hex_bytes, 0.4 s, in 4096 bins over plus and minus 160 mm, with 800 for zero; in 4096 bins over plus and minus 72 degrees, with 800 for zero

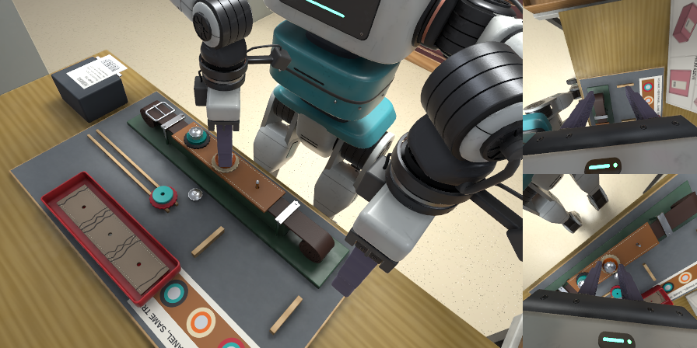R -33 493 426, 0 100 0, 5 0 -100, 38. L 156 400 174, 0 100 0, -67 0 -74, 74. Base. Camera 602, 6 79 60, 100 -7 0

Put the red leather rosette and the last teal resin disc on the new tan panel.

72284E71F7FF8016D68788008008008008008006BB800800800
